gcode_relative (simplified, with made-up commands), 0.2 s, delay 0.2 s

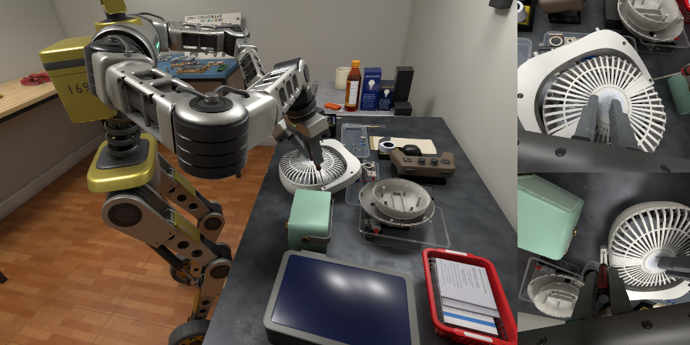R 426 -255 900, 28 0 -96, -19 98 -6, 14. L 456 -140 844, 48 -48 -73, -70 -71 0, 16. Base. Camera 184 -797 1271, 15 81 -57, 97 -24 -8

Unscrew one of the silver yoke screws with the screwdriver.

T1 G91 G1 X0.7 Y-1.8 Z2.2 A6.9 B1.8 C-24.0 S0.5
